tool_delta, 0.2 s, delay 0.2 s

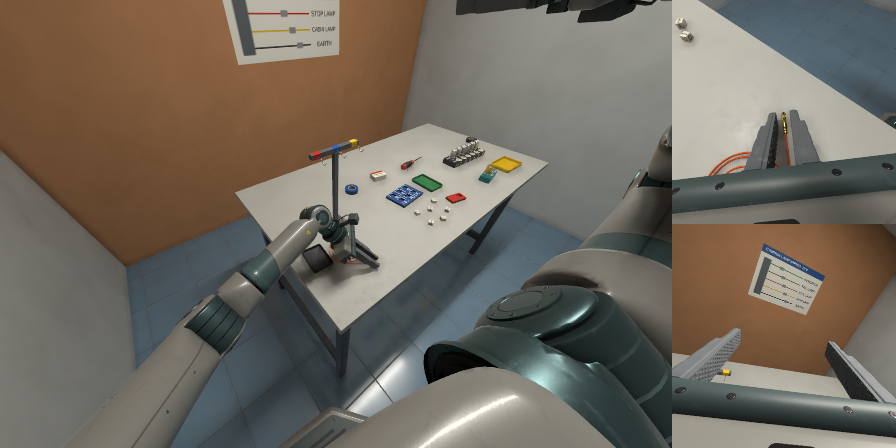R 252 -30 484, -34 7 94, 90 -25 34, 128. L 125 591 455, 70 71 -2, -2 0 -100, 19. Camera 608, 0 68 73, 100 0 0

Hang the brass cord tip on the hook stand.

R500500500500500500500 L504500495500500500481
